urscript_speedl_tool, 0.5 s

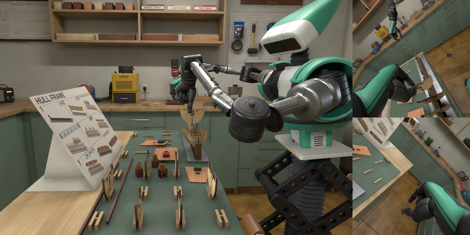R 5 162 1413, 0 100 0, -98 0 -21, 5, tips 15 33 124, 16 61 125, 6 43 74, -10 40 66, -22 39 60. L 55 160 987, 1 100 6, 15 6 -99, 0, tips 15 -38 124, 16 -53 125, 6 -45 63, -10 -42 56, -22 -42 51. Base. Camera 335, 0 19 98, 100 -1 0

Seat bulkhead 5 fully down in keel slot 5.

speedl(in_tool([0.000, 0.000, 0.000, 0.00, 0.00, 0.00]), a=5) # right
rq_move(242) # right
set_thumb([0.000, 0.000, 0.000]) # right
set_index([0.000, 0.000, 0.000]) # right
set_middle([0.000, 0.000, 0.000]) # right
set_ring([0.000, 0.000, 0.000]) # right
set_little([0.000, 0.000, 0.000]) # right
speedl(in_tool([0.011, -0.017, 0.016, 0.00, 0.00, 0.06]), a=5) # left
rq_move(255) # left
set_thumb([0.000, 0.000, 0.000]) # left
set_index([0.000, 0.000, 0.000]) # left
set_middle([0.000, 0.000, 0.000]) # left
set_ring([0.000, 0.000, 0.000]) # left
set_little([0.000, 0.000, 0.000]) # left
set_base([0.000, 0.000, 0.000])
